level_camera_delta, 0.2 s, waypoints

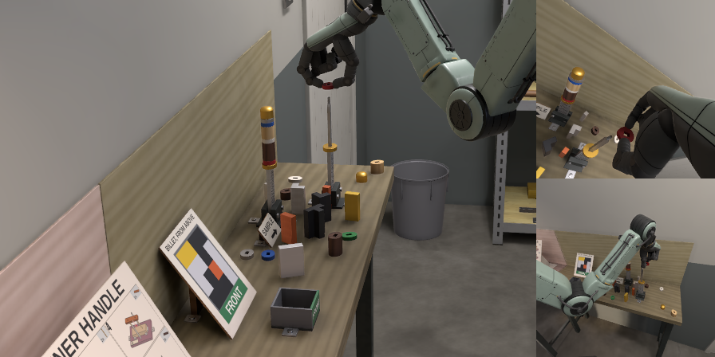R 103 495 1817, 1 100 1, -90 0 43, 10, tips 23 36 129, 24 75 131, 8 54 76, -14 52 68. Camera 748, -2 36 93, 100 5 0

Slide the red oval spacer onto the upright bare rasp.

R499501484498503500490t500510496i502490495m500499501r500500500
